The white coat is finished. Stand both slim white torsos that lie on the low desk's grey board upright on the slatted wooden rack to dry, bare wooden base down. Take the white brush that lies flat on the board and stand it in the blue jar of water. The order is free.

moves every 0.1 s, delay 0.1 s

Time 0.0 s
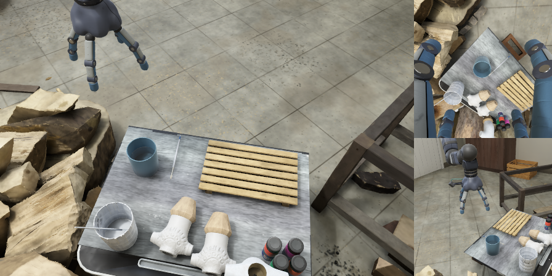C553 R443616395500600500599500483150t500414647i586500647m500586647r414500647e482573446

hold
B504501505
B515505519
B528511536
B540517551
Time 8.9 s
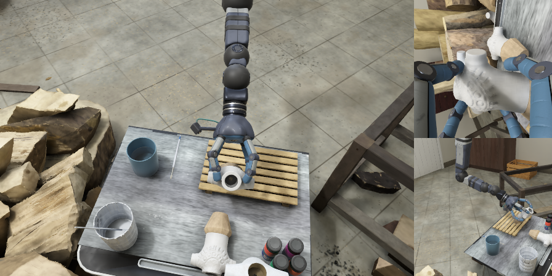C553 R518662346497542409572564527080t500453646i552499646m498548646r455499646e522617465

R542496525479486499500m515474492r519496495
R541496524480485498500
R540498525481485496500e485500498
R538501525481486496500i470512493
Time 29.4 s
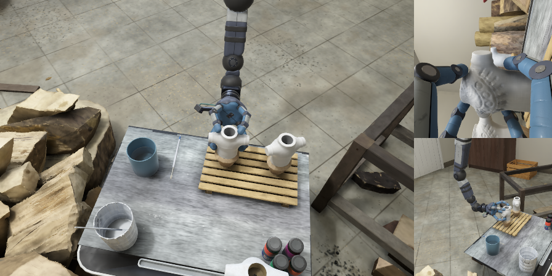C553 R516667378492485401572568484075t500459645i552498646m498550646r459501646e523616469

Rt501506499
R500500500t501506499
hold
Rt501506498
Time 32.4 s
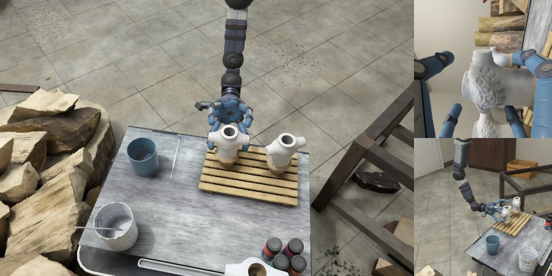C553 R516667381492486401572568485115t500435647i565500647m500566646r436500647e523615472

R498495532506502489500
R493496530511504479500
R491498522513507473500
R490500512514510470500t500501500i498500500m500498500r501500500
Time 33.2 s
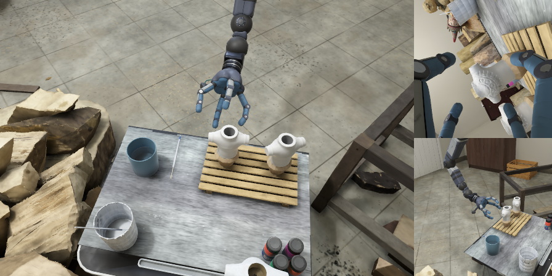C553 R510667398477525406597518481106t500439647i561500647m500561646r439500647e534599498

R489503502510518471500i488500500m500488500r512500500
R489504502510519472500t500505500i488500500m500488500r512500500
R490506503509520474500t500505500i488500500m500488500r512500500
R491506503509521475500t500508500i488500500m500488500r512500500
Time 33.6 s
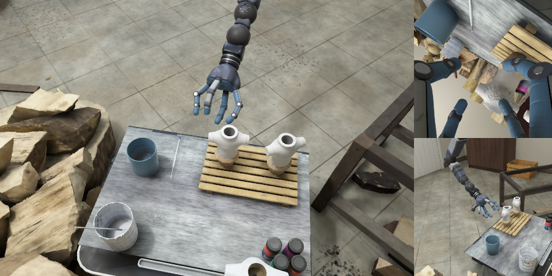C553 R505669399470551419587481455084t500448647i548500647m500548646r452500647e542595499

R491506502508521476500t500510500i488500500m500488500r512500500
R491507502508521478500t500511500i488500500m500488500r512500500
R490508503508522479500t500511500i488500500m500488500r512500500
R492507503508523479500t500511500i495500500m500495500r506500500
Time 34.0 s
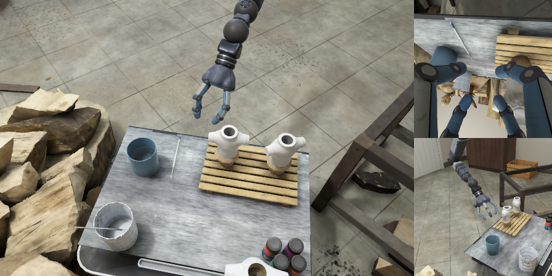C553 R500672401469571437558461428060t500458647i534500647m500534647r466500647e547598494

R491507503508525479500t500511500i495500500m500495500r506500500e506516474
R489508504508527480500t500503500m500498500r503500499e508518467
R490508502508528481500t500504498i489500497m500490497r511500496e486519477
R490507501509528481500t500501500i498500500m500499500r502500500e477520477
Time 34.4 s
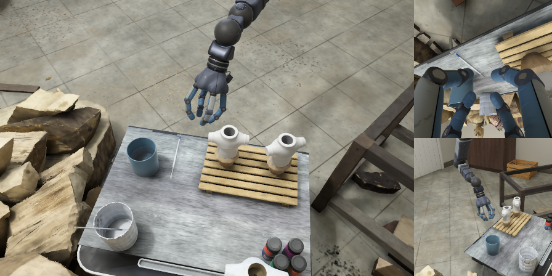C553 R496676403474586457513459410041t500470647i527500647m500527647r474500647e549604484

R486506500510529482500t500504500m500499500
R484506497510530483500
R482506492509530485500i501500500r499500500
R478505490509529487500t500506498i490500496m500490497r509500496
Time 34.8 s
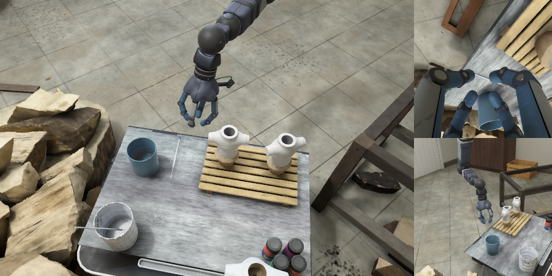C553 R491679403484597479463475410035t500473646i524500647m500524646r476500647e541613470

R474510488509526489500t500501500i501500500m500500501r499500500
R472518485509524490500m500502501r497500501
R479522487507518493500t500499501i505500502r495500502
R488523493504509497500
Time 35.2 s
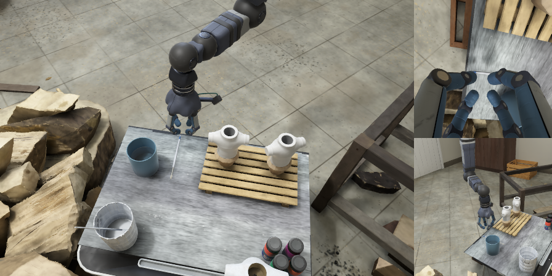C553 R481684398497600496428495431030t500475646i522500646m500522646r478500646e528620451

R497522499501503499500
R500518501500501500500
R499510499
hold
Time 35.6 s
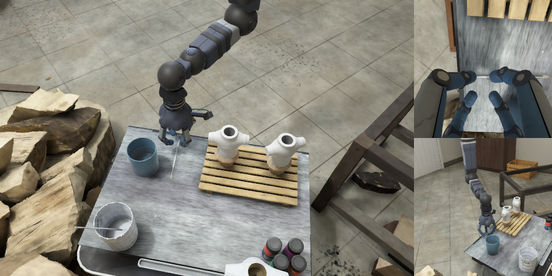C553 R478693397500600500422500438034t500475646i525500647m500525647r476500647e523620445

R500500500500500500500
hold
hold
R500502500
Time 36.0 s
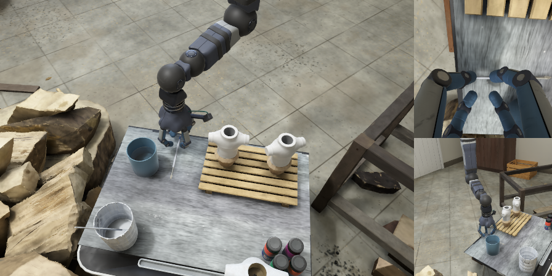C553 R478694396500600500422500438034t500475646i525500647m500525647r476500647e523620445

R500504500
R501506500
R501506500
R500506500
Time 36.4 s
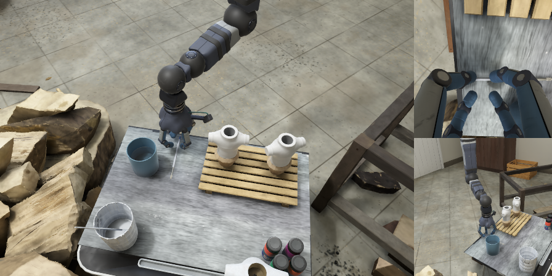C553 R478695396500600500422500438034t500475646i525500647m500525647r476500647e523620445

R500505500
R500505501
R500505501
R500505500
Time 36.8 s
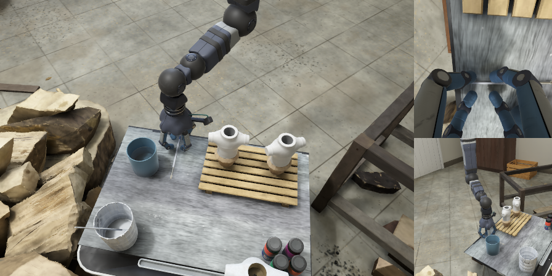C553 R478698397500600500422500438034t500475646i525500647m500525647r476500647e523620445

R500505499
R500505500
R500500500
hold
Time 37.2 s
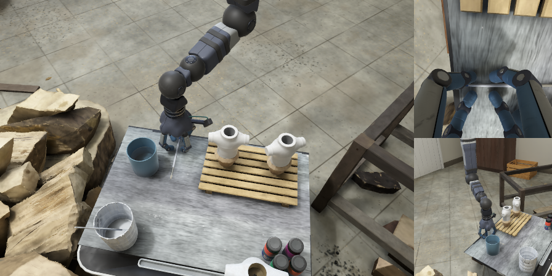C553 R478699396500600500422500438033t500475646i525499646m500525646r476500646e522620444

hold
hold
Rm501500500
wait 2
Rt500503500i496500500m500496500r504500500
Rt500504500i495500500m500495500r505500500
Rt500504500m500495500r505500500
Rt500504500i495500500m500495500r505500500
Rt500504500i495500500m500495500r505500500
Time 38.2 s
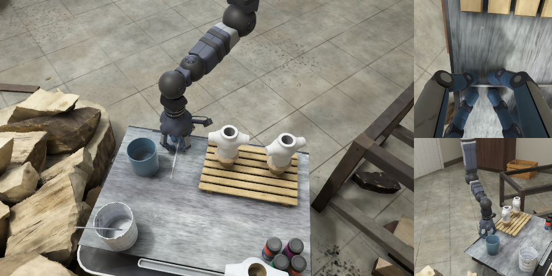C553 R478699396500600500422500438025t500479646i521500647m500520647r480500647e522620444

Rt500504500i495500500m500495500r505500500
Rt500504500i495500500m500495500r505500500
Rt500504500i495500500m500494500r505500500
Rt500504500i495500500m500494500r505500500
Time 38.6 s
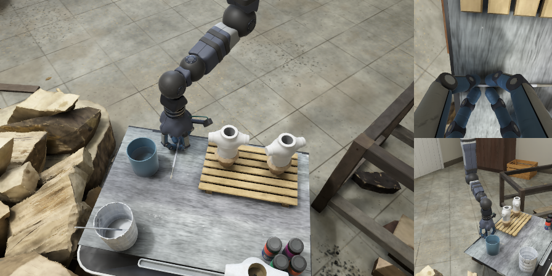C553 R478699396500600500422500438015t500484646i515500647m500515647r485500647e522620444

Rt500504500i494500500m500494500r506500500
Rt500504501i494500500m500494500r506500500
Rt500504501i496500500m500496500r506500500
R501501501t500505500i500501499m500500499r506500499
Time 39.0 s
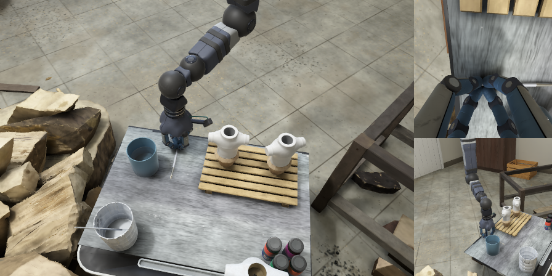C553 R478699396500600500422499438005t500488647i510499648m500510648r490500648e522620444

Rt500507499m500500499
Rt500503498i494501497m500494497r505500497
Rt500506496i488500495m500488494r510500494
Ri487499495m499487494r510500494
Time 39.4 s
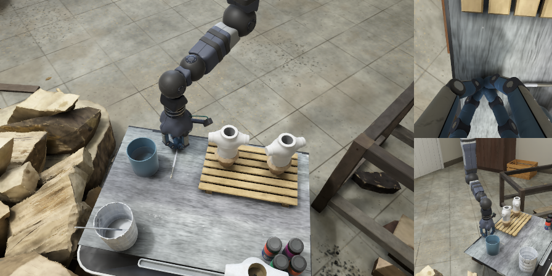C553 R478699396500600500422500438002t500492647i510501647m501510647r493500647e522620445

hold
hold
R500496500m500489495
R500488500500499500500
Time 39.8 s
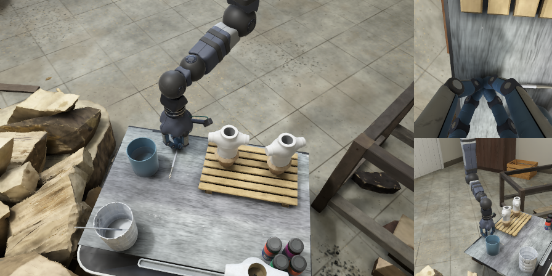C553 R478699396500600500422500438001t500492646i509500647m500509647r493499647e522620445

R499481498499496501500
R499475496498494502500
R498469494498490503500
R497464492497486504500
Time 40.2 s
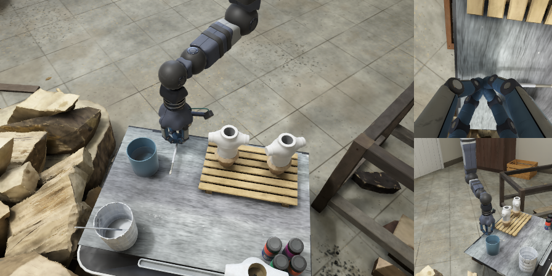C553 R478690395498600497426497433001t500492646i509499647m500509647r493499647e524620446

R496462491497485505500
R497462491497484505500
R496463490496483505500
R496463489496483505500
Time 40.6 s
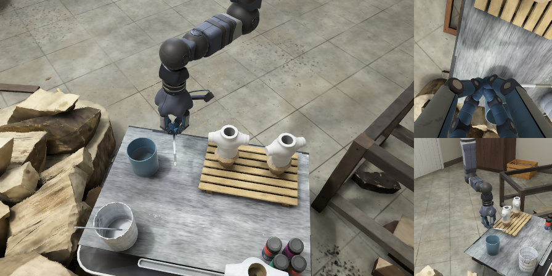C553 R476673391491599491445488418001t500492646i509499647m500509647r493499647e525620447

R496463489497484506500
R496464490497484506500
R497467491498483506500
R497470491498483506500
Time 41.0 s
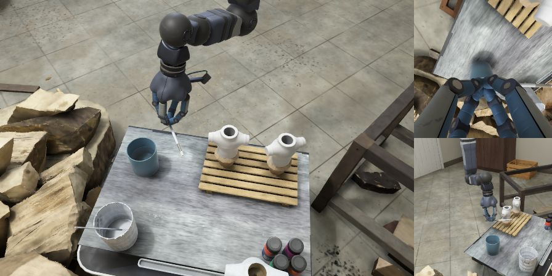C553 R474657387486598483468480407001t500492646i509499647m500509647r493499647e523620446

R495473491499484507500
R494478493499484507500
R494484494500483507500
R494489496501483506500
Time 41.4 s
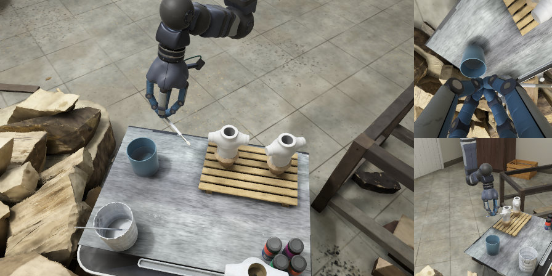C553 R472646383481595477495476403001t500492646i509499647m500509647r493499647e520620442

R493492496501484506500
R491494496501484507500
R491495497502484507500
R492496498502484507500
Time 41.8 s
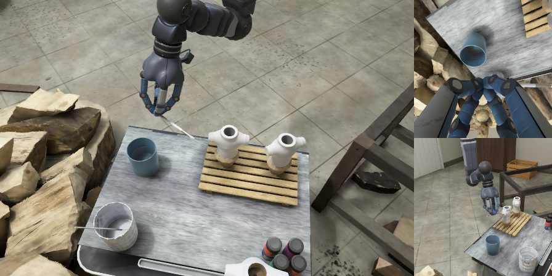C553 R469642381477594474522479405001t500492646i509499647m500509647r493499647e519620441

R492497498502484508500
R492497498502484508500
R492497498503484508500
R491497498503484508500
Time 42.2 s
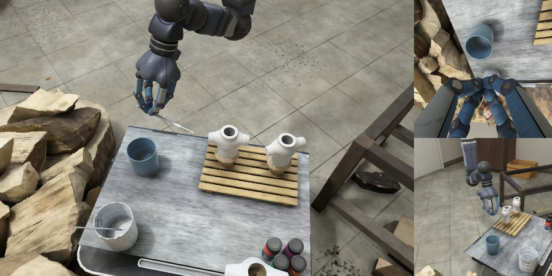C553 R465641380474592471546486413001t500492646i509499647m500509647r493499647e519620440

R492497498503484508500
R492497498503485508500
R491496498503485508500
R491496498504485508500
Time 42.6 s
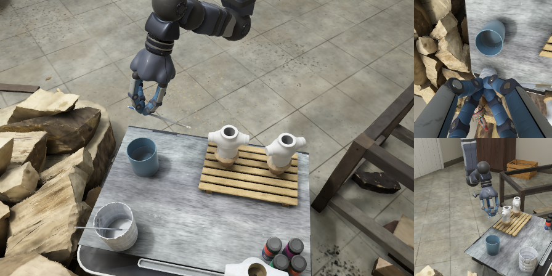C553 R461639379470590469567497426001t500492646i509499647m500509647r493499647e518620440

R492497498504485508500
R492497498503485509500
R491497498503485510500
R491498498503485510500
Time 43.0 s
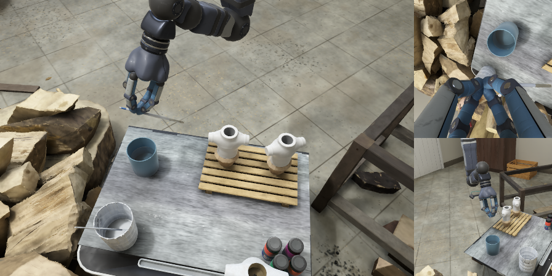C553 R457638378466587466582510444001t500492646i509499647m500509647r493499647e518620440

R492500497502486511500
R492501496500487512500
R493503495499489513500
R493504494497490515500
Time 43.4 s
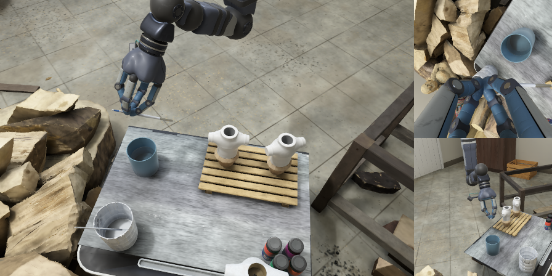C553 R453638376459582460589526462001t500492646i509499647m500509647r493499647e520620442

R495503491495491513500
R497502492496494509500
R495503497498496508500e505499510
R495504499498497509500e507499512
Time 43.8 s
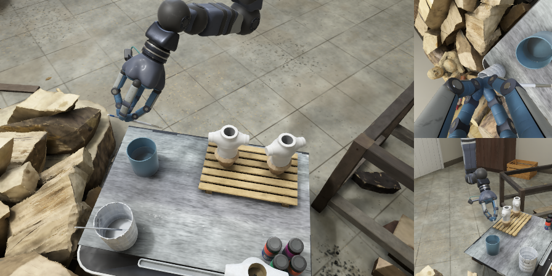C553 R451639373451572451587539470001t500492646i509499647m500509647r493499647e525620447

R497506497497496510500
R496508494496495513500
R495510493496495514500
R495511493496495513500
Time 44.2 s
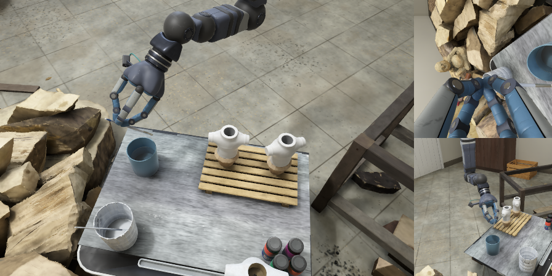C553 R449641371443560444581552474001t500492646i509499647m500509647r493499647e529619452

R496511494497496511500
R497510495498497509500
R498507497498498507500
hold
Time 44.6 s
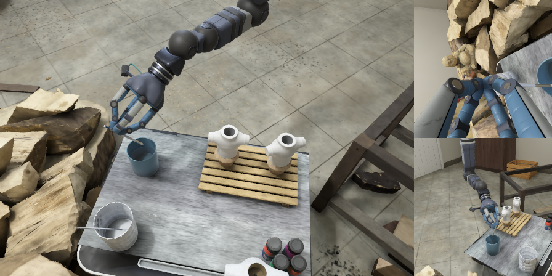C553 R447645368438549439574563476001t500492646i509499647m500509647r493499647e532619455

R500501500
hold
hold
R501509501500499500500
R503519503501499500500
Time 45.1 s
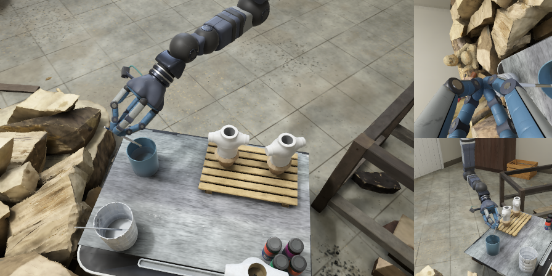C553 R447646368438547438573564476001t500492646i509499647m500509647r493499647e532619455

R504526505
R504529505501499499500
R504531505501499499500
R504530504501500499500
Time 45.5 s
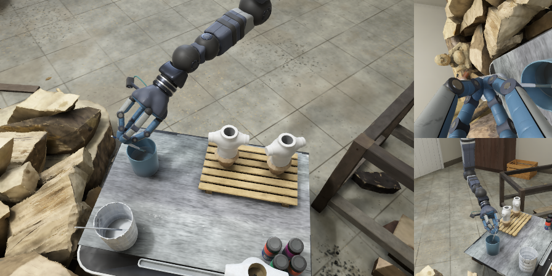C553 R448658370439549438573564478001t500492646i509499647m500509647r493499647e534618456

R505527504
R504523503501499500500
R503519503
R502514502
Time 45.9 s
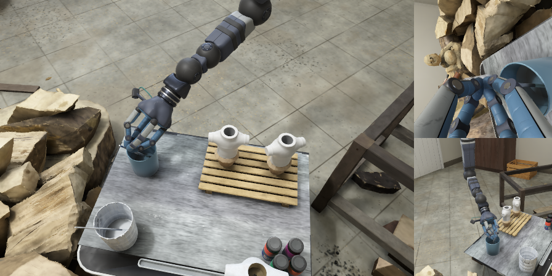C553 R450669371439550438574564479001t500492646i509499647m500509647r493499647e534618456

R501508501
hold
hold
hold
Rt500504497i491501495m500491495r508501495
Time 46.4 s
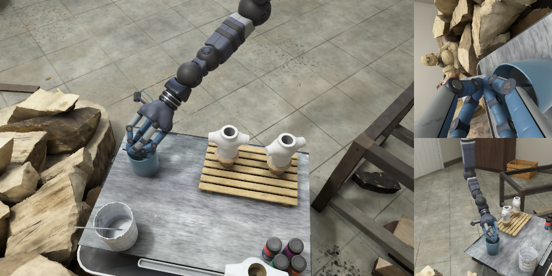C553 R451672372440550438574564479001t500492646i509499647m500509647r493499647e533618455

Rt500498499i499501497m500499497r500501498
Rt500491500i507501499m500508499r491501499
Rt500490501i510501500m500511500r488501500
hold
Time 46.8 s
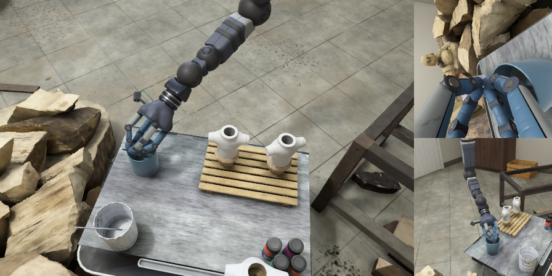C553 R451672372440550438574564480008t500487646i511500646m500511646r490499646e533618455

hold
Ri503500500m500502500
hold
R504496504t500498500i502500500m500502500r498500500
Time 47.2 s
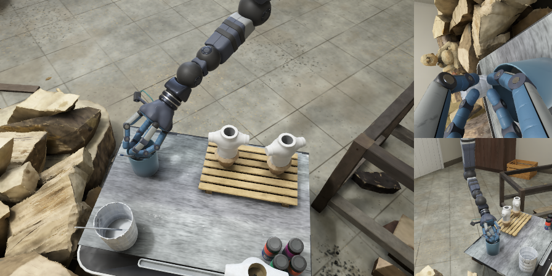C553 R451672372440550438574564480022t500481647i519500647m500519647r481500647e533618455

R510490510t500494500i505500500m500506500r494500500
R518485517t500491500i509500500m500509500r491500500
R523481522t500489500i511500500m500511500r489500500
R523479523t500489500i512500500m500512500r488500500
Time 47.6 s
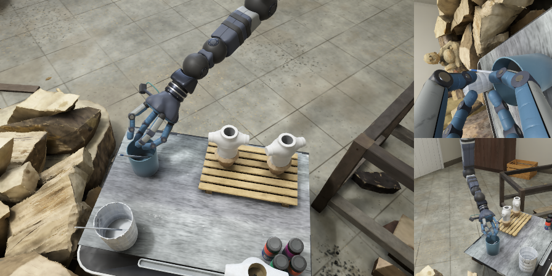C553 R456667377440550438574564480034t500475647i524500647m500525647r475500647e538617460

R521479521t500489500i512500500m500512500r488500500
R518482517500500500500t500490500i511500500m500510500r489500500
R515486514i507500500
R510491509
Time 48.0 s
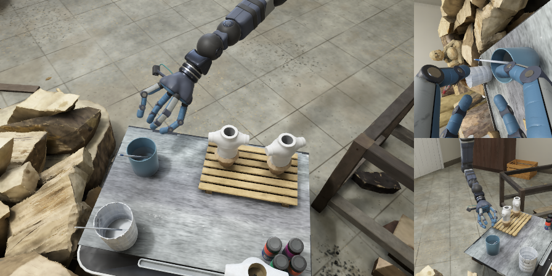C553 R465659386440550438574564480060t500462647i538500647m500537647r462500647e548611469

R504496504
hold
hold
hold
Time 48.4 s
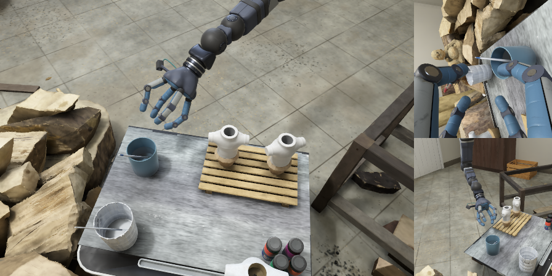C553 R467657387440550438574564480064t500460647i540500647m500540647r460500647e551609472

hold
hold
hold
hold
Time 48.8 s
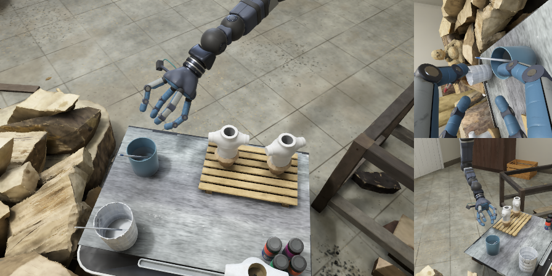C553 R467657388440550438574564480064t500460647i540500647m500540647r460500647e551609472

hold
hold
hold
hold
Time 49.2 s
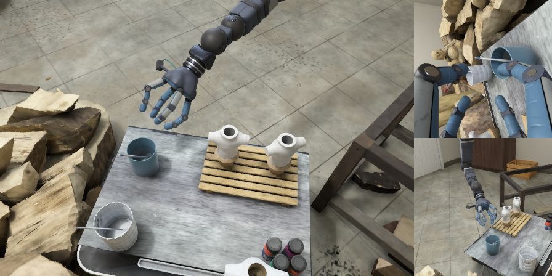C553 R467657388440550438574564480064t500460647i540500647m500540647r460500647e551609472

done
